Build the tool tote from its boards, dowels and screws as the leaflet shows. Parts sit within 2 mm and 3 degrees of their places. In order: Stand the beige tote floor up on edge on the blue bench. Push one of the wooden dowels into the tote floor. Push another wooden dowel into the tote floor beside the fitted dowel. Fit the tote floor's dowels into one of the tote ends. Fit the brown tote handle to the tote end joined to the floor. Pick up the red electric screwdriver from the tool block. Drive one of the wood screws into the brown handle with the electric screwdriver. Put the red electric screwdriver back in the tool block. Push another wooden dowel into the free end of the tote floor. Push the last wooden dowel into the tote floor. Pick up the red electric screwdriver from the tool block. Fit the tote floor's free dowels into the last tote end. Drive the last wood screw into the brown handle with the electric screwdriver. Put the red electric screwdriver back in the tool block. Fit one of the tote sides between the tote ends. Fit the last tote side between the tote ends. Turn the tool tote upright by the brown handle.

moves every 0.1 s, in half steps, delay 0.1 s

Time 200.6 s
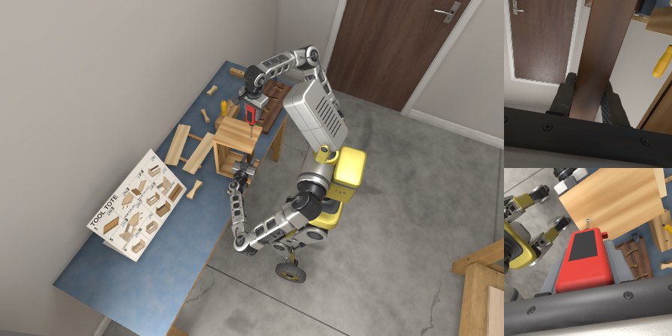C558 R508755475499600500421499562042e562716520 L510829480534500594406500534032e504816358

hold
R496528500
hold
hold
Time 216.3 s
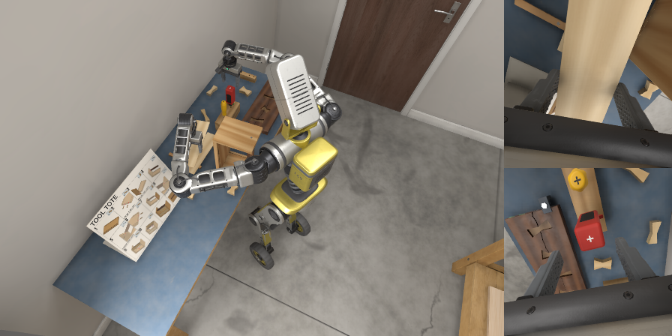C558 R484800571500600501413499549070e553748551 L438818475500600500598500480071e440777404

R567494488500548500500
R572498486498552499500
R571500488498552499500
R569498487500552500500
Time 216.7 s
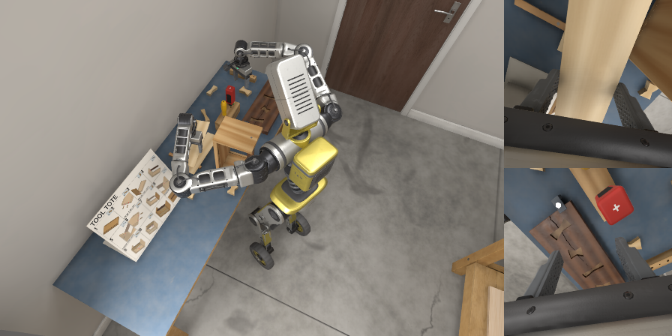C558 R499799568500600500437500578070e570741557 L438818475500600500598500480071e440777404

R563498486500548500500
R539498491498530499500
R512500499
hold
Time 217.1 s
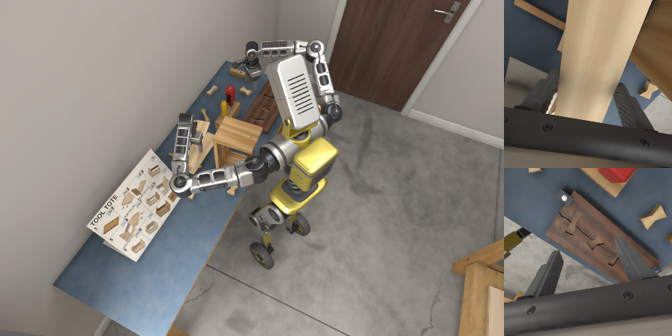C558 R508799566500600500457500590070e579738559 L438818475500600500598500480071e440777404

hold
B500500501
B500500507
R500500500 B500500517
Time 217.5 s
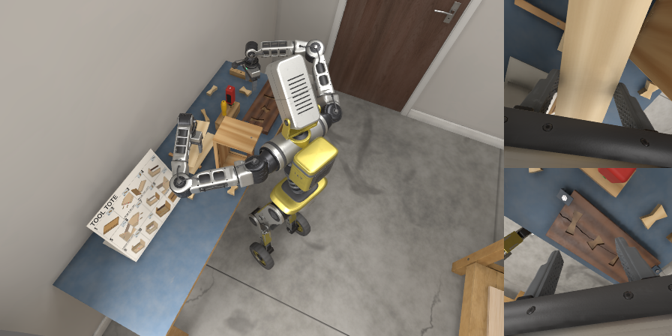C558 R507799566500600500456500590070e578738559 L438818474500600500598500481071e440777403

B500500529
R499500497 L499500497 B501500541
B502500552
R498500499 L499500497 B502500560
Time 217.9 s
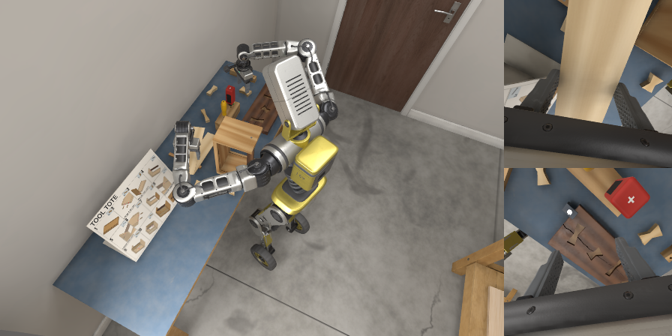C558 R493799559500600500446500584070e565738561 L435818459500600500600500493071e446777389

R498500499 B501500567
B501500572
B502500575
B502500575
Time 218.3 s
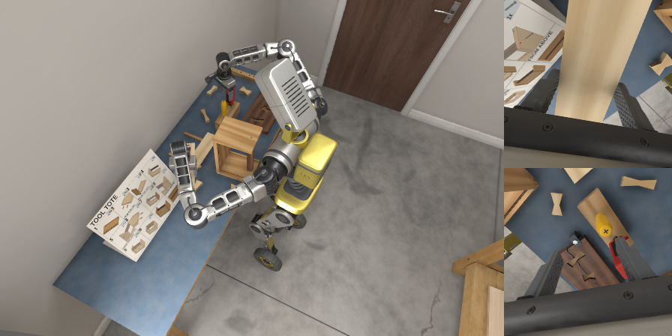C558 R470799541500600500429500570070e539738559 L435818432500600500599500515071e461777366

L500500500 B502500573
B501500570
B501500565
B501500557
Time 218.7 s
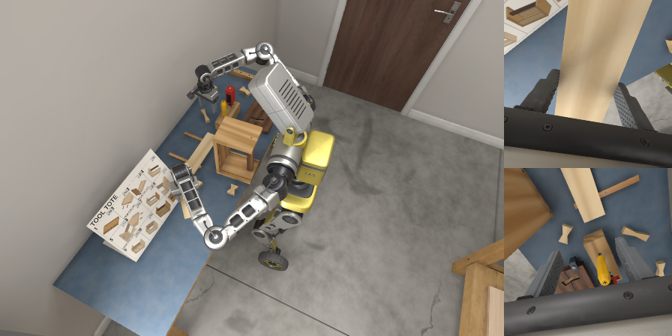C558 R451799519500600500415500553070e516738552 L441818405500600500593500536071e481777346

B501500547
B501500537
L501500503 B501500526
R501500503 B501500514
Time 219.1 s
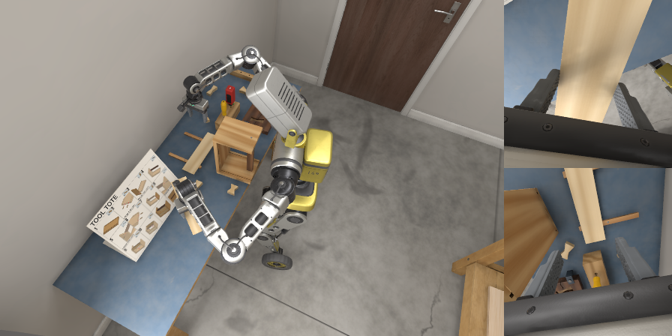C558 R443799506500600500410500543070e503738546 L447818391500600500588500547071e494777337

L498500504
hold
hold
hold
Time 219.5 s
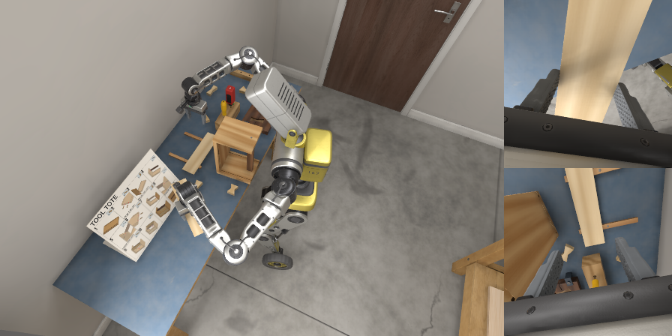C558 R443799506500600500409500542070e503738546 L447818391500600500588500547071e494777337

hold
R502544501
R501590503
R501608503
R502604501
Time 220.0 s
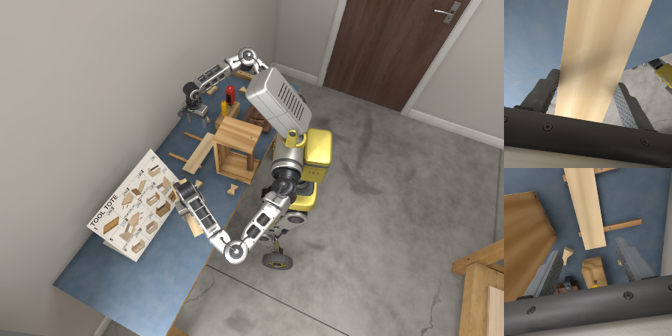C558 R443812506500600500409500542070e500745547 L447818391500600500588500547071e494777337

R504602502e483538499
R501602503
R502602501
R502598501500502500520
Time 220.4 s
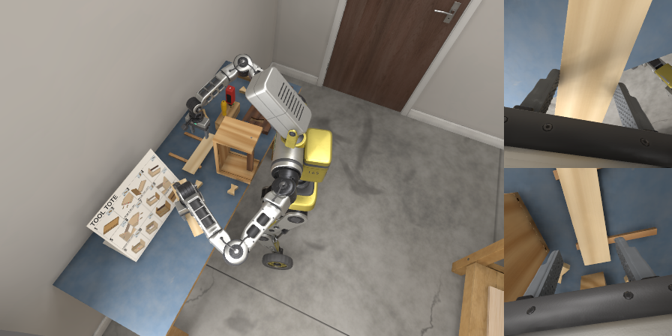C558 R443834506500600500409500542070e496755547 L447818391500600500588500547071e494777337

R501582503
R499562502
R500534500
hold
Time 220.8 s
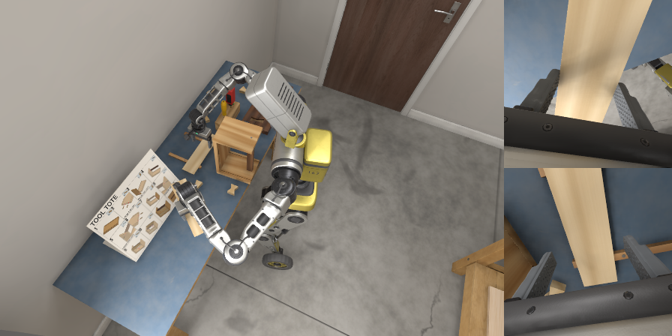C558 R444851506501600500410501543090e494762545 L447818391500600500588500547071e494777337

R500500500
hold
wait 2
R500518500
R499538502
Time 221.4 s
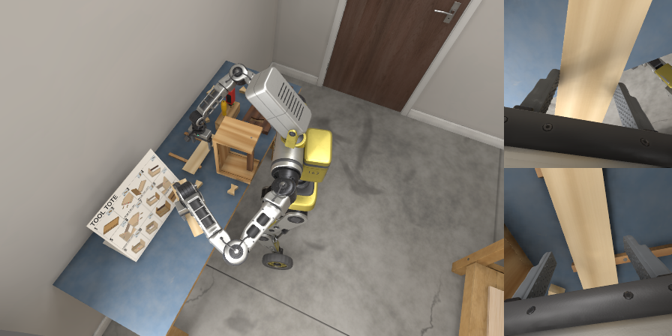C558 R443852506500600500410500543090e493763545 L447818391500600500588500547071e494777337

R499542502
R499536502e499532502
R502530501
R500524500
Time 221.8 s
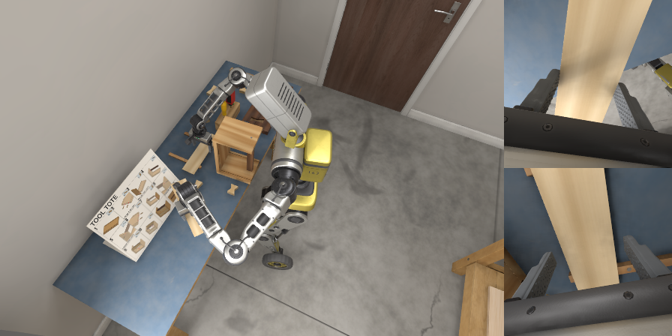C558 R444861507501600500410501543090e493770544 L447818391500600500588500547071e494777337

R500512500
R500504500
hold
R500500500499498502460
